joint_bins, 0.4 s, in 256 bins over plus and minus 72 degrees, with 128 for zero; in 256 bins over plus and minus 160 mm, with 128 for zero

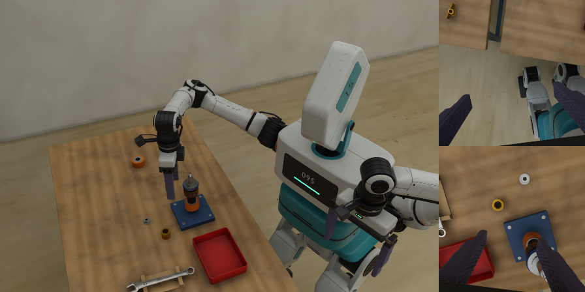R joints 125 58 -103 99 -69 104 -95, 430 -315 203, 0 0 -100, -68 -73 0, 78. L joints -2 133 44 115 -34 98 -132, 279 247 300, 0 0 -100, 0 -100 0, 128. Torso joints 275. Base. Camera 924 501 1129, -50 -59 -63, -76 65 0

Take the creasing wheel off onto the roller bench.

141 141 130 145 137 138 136 157 128 128 128 128 128 128 128 255 127 128 128 128
